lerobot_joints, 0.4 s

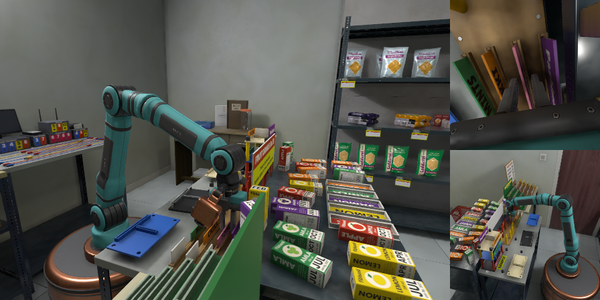R joints -20 14 97 0 68 76, 736 246 33, 0 0 -100, 83 56 0, 24. Base. Camera 1304 -169 458, -79 56 -24, 57 82 1
{"j1.pos": -20.0, "j2.pos": 14.1, "j3.pos": 97.2, "j4.pos": 0.0, "j5.pos": 68.5, "j6.pos": 76.0, "grip.pos": 21, "forward.pos": 0.0, "left.pos": 0.0, "turn_left.pos": 0.0}

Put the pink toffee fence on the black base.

{"j1.pos": -20.0, "j2.pos": 14.1, "j3.pos": 97.5, "j4.pos": 0.0, "j5.pos": 68.2, "j6.pos": 76.1, "grip.pos": 0, "forward.pos": 0.0, "left.pos": -0.1, "turn_left.pos": 0.0}
